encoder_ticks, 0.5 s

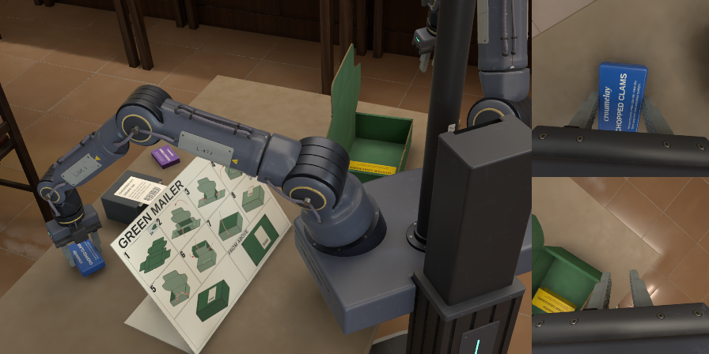R joints -26 27 -43 107 2 33 -15, 486 -294 223, 26 -2 -97, 0 -100 2, 26. L joints 50 57 -16 55 4 52 -44, 367 683 24, 0 0 -100, 26 -97 0, 58. Torso joints 569. Base. Camera -784 532 1093, 74 -20 -64, -33 -94 -8
1752,2356,1554,3260,2068,2427,1879,26,2622,2691,1862,2678,2092,2638,1542,58,569,0,0,2048

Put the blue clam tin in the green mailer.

1752,2356,1554,3260,2068,2427,1878,26,2584,2503,1839,2818,2072,2683,1558,48,570,0,0,2048
